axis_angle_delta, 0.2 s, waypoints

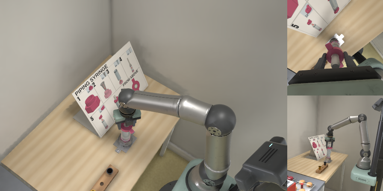R 459 40 179, 0 0 -100, -63 -77 0, 55. Camera 147 532 1300, 25 -50 -83, -83 -56 8

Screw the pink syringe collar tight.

position: 0.0 0.0 0.0; rotation: 0.00 0.00 -1.00 11.0; gripper: 5.1
